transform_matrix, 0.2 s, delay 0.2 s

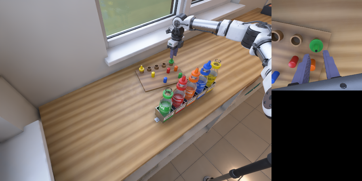R 836 -146 96, 0 0 -100, 26 -97 0, 27. Base. Camera 248 426 661, 59 -28 -76, -47 -88 -4
matrix: 0.967 0.256 -0.003 0.836 0.256 -0.967 0.001 -0.146 -0.003 -0.002 -1.000 0.096; gripper: 0.027
base: 0.000 0.000 0.000

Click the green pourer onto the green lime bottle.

matrix: 0.967 0.255 0.001 0.839 0.255 -0.967 -0.001 -0.146 0.001 0.002 -1.000 0.090
